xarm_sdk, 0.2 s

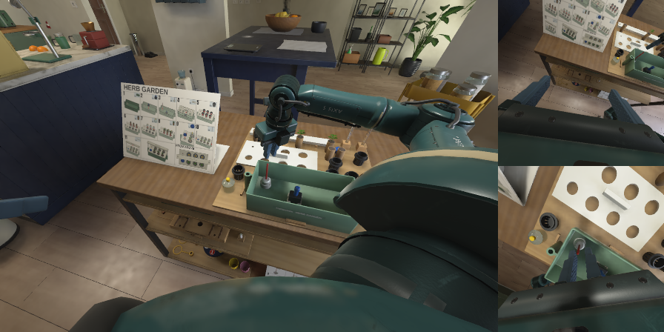R 432 -365 155, 17 -3 -99, -11 -99 1, 16. L 428 149 319, 50 -51 -70, -71 -71 1, 110. Base. Head -35 44. Camera 96 -47 533, 59 -42 -69, -58 -82 0
right.set_servo_cartesian([432.1, -364.5, 155.1, 179.5, -9.6, -6.0])
right.set_gripper_position(125)
left.set_servo_cartesian([428.3, 149.4, 319.2, 179.4, -45.3, -44.6])
left.set_gripper_position(850)
base.move(0.0, 0.0, 0.0)
head.move(-35.1, 43.5)

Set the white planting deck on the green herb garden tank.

right.set_servo_cartesian([456.3, -401.0, 151.2, 179.4, -6.4, 7.6])
right.set_gripper_position(218)
left.set_servo_cartesian([428.8, 148.9, 319.1, 179.4, -45.2, -44.6])
base.move(0.0, 0.1, 0.0)
